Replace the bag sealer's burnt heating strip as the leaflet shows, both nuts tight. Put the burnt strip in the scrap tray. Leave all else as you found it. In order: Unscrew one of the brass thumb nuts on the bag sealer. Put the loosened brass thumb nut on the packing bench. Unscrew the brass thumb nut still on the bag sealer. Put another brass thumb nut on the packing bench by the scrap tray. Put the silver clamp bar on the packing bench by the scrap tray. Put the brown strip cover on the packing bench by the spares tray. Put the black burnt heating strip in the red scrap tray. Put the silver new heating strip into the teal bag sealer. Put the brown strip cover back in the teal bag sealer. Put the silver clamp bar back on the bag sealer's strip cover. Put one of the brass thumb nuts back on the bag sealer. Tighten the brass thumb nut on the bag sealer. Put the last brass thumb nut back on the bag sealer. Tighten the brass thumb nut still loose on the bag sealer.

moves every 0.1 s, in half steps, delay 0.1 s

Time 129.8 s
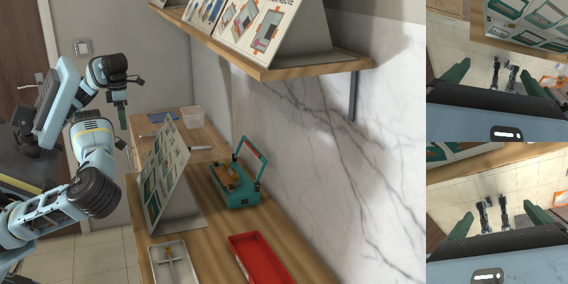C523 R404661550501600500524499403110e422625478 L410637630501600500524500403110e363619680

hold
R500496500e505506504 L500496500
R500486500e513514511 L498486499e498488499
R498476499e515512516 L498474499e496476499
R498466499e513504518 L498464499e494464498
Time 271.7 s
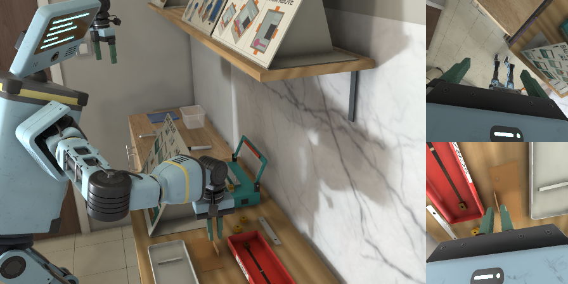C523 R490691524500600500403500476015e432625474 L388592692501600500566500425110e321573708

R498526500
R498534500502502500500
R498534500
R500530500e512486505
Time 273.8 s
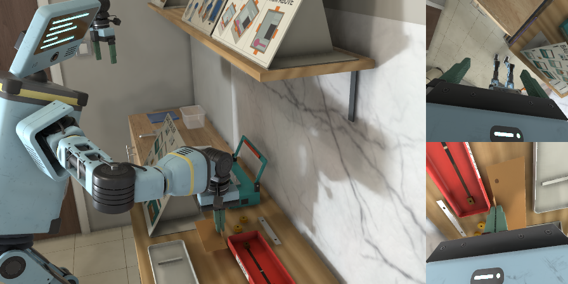C523 R500682528500600501403501477001e438620478 L388592692501600500566500425110e321573708

R585464549
R570472565
R552478582
R528484594e554470567
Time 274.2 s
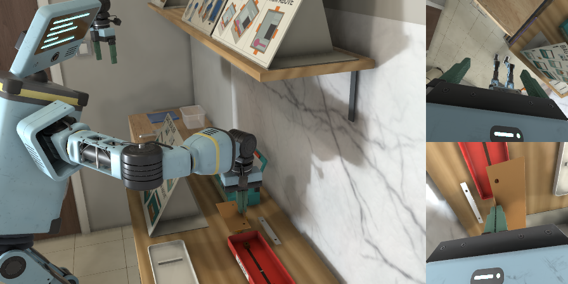C523 R514676544500600500403500477001e453613493 L388592692501600500566500425110e321573708

R505492602500500500500
R492496605
R485502603
R483500603
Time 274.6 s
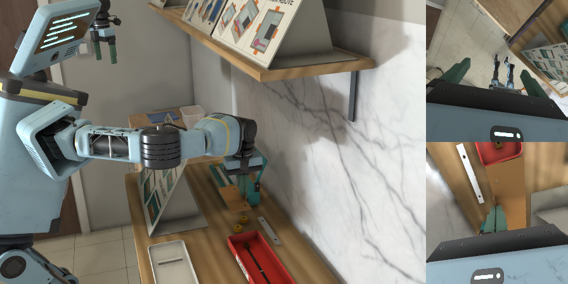C523 R513675563500600500403500477001e462609507 L388592692501600500566500425110e321573708

R483500603
R483500603e527482574
R483500603
R483498605
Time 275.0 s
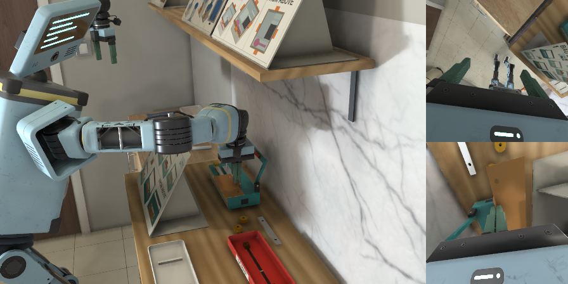C523 R509675586501600500403500477001e467606523 L388592692501600500566500425110e321573708

R483502603500498502500
R483502603
R484500601
R485500595
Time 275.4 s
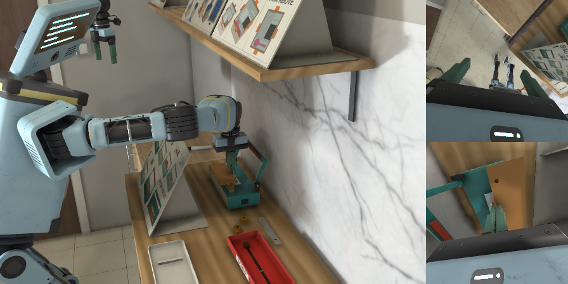C523 R505675608500600500403500476001e470606542 L388592692501600500566500425110e321573708

R486502582
R491510554
R497516528
R500510508
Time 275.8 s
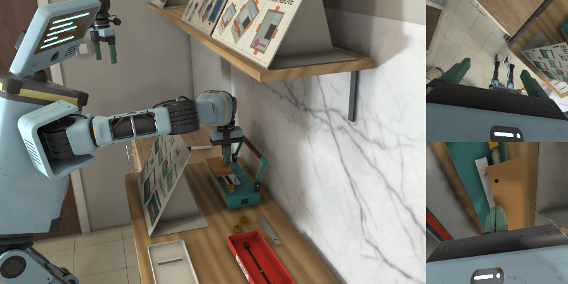C523 R503677621500600500403500476001e470608553 L388592693501600500566500425110e321573708

hold
R500500500
hold
hold
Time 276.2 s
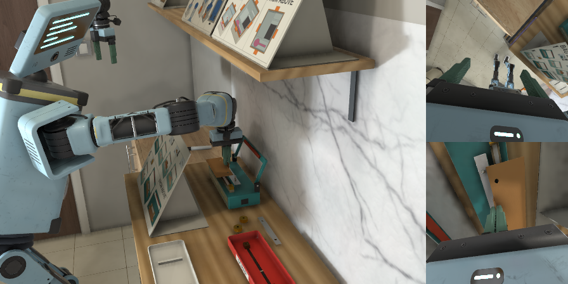C523 R503677621500600500403500476001e470608554 L388592692501600500566500425110e321573708

hold
R501500498
R507500496
R511500493
R511500493
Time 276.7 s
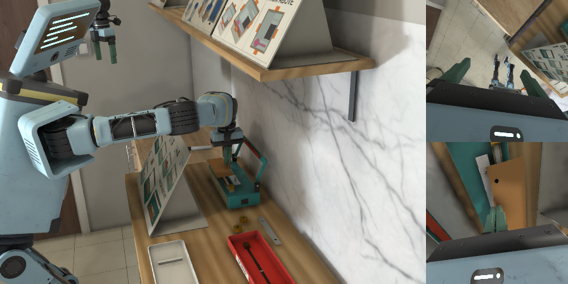C523 R504677620500600500403500476001e470608553 L388592692501600500566500425110e321573708

R511500495
R509500496
R509500496
R511500493
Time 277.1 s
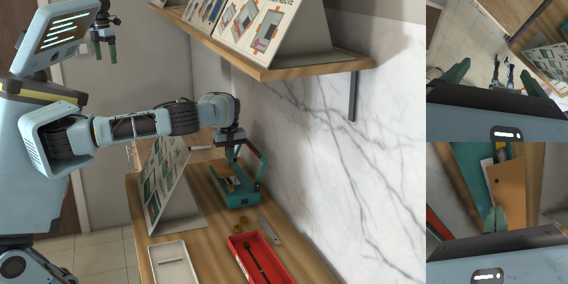C523 R506677620500600500403500476001e470608553 L388592692501600500566500425110e321573708

R511502493e501496504
R509502496
R509502496
R509504496 L500500500
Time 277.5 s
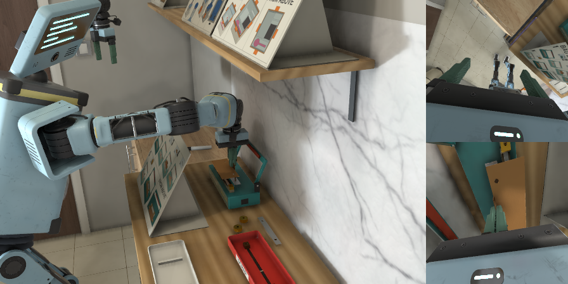C523 R508678618500600500403500476001e470608554 L388592692501600500566500425110e321573708

R505508497
R502510500
R500512500
R500512500
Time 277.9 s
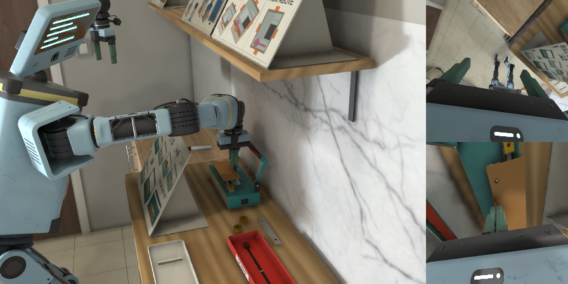C523 R509680618500600500403500476001e470609554 L388592692501600500566500425110e321573708

R500510500
R500510500
R500512500
R500512500
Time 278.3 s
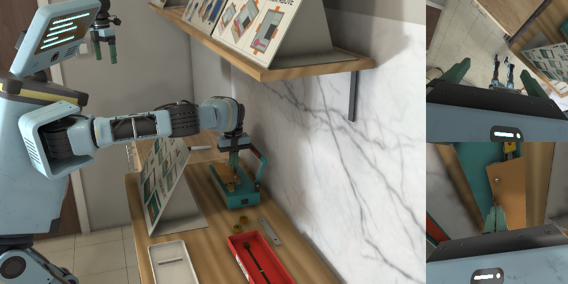C523 R509682618500600500403500476001e470611554 L388592692501600500566500425110e321573708

R500510500
R500510500
R500512500
R500510500
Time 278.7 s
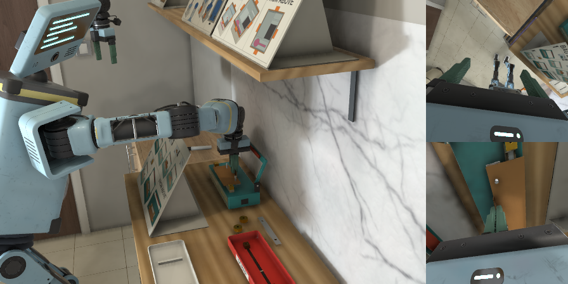C523 R509684618500600500403500476001e470612555 L388592692501600500566500425110e321573708

R500500500
hold
hold
hold
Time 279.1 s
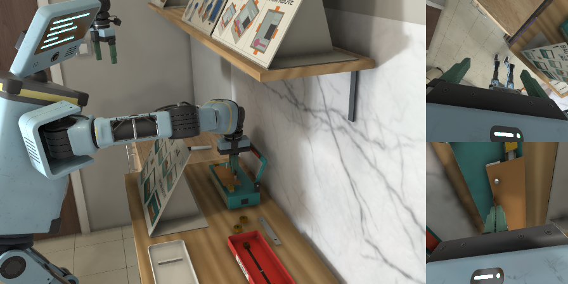C523 R509684618500600500403500476001e470612554 L388592692501600500566500425110e321573708

hold
hold
R500500500500500500515
hold
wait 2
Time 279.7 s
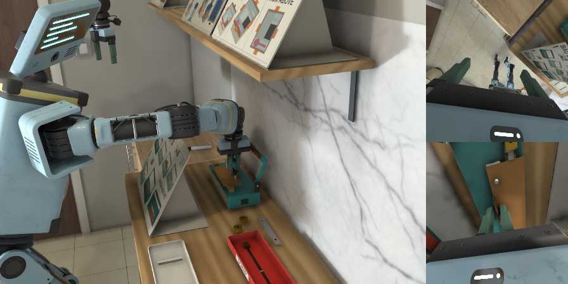C523 R509684618500600500403500476016e470612554 L388592692501600500566500425110e321573708

R500494500
R500480500
R500460500
R500442500
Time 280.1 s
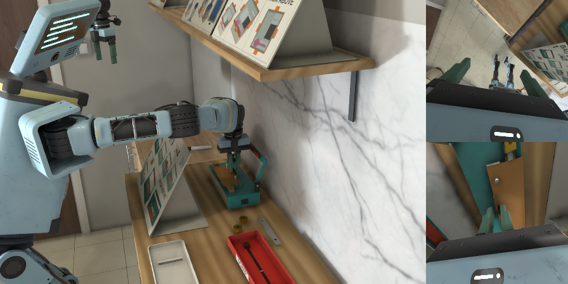C523 R509678618500600500403500476016e470610554 L388592692501600500566500425110e321573708

R501428496
R506416484
R513420462500500500514
R522446431
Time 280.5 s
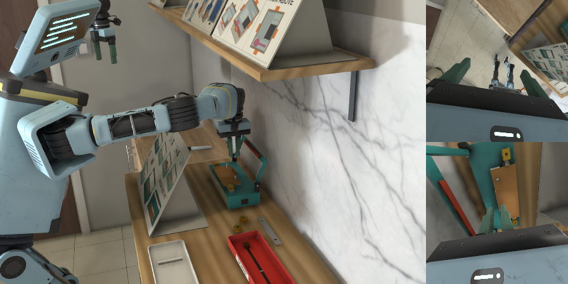C523 R510663614500600500403500476016e469602549 L388592693501600500566500425110e321573708

R528472408
R534490398e496496429
R532498399e492498430
R532500399
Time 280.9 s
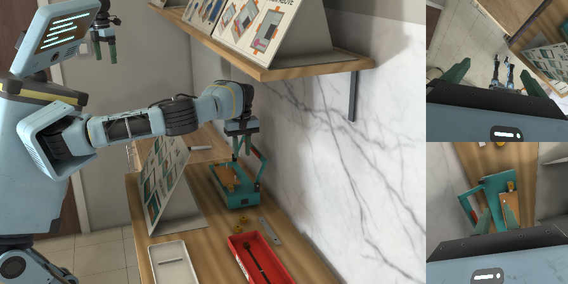C523 R518659590500600501403500476030e469601533 L388592692501600500566500425110e321573708

R532500399
R532498399498500499500
R532504399
R531516401
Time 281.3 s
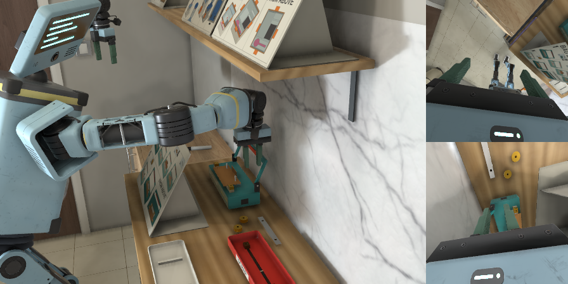C523 R525660568500600500403500476030e466603520 L388592692501600500566500425110e321573708

R527538413
R519568437
R511590464
R506598484e503526503
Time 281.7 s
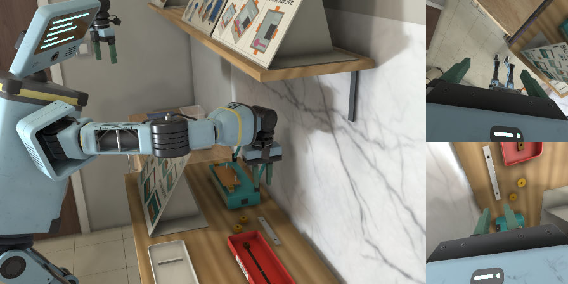C523 R529673557500600500403500476030e465609515 L388592692501600500566500425110e321573708

R501590496e504522509
R498570500e504520509
R498552500
R500534500
